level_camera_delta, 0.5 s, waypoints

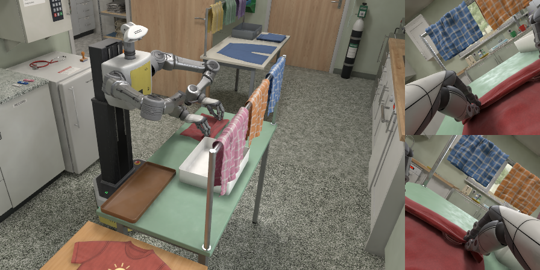R 62 998 1686, 48 87 -15, 79 -50 -36, 0, tips 17 43 136, 28 54 136, 6 56 135, -11 52 132. L 140 997 1874, 44 86 -24, -81 50 31, 0, tips 18 -45 134, 27 -55 136, 6 -55 134, -11 -52 132. Base. Camera 1847, 2 51 86, 100 -4 0

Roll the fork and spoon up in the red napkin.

R495500500499500500538t497481498i497522499m500522500r500526499 L497500504500500500538t496522500i498478499m501478501r500475500 B500500500
